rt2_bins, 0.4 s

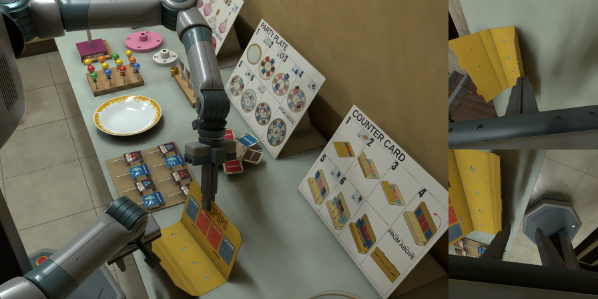R 468 -170 86, -15 32 -93, -75 -66 -11, 55. L 620 -3 122, 1 -45 -90, 71 63 -30, 1. Base. Camera 814 -900 1091, -13 75 -65, 99 16 -1

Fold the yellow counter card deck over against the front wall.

0 173 169 123 137 118 129 135 128 129 128 128 128 128 255 128 128 128
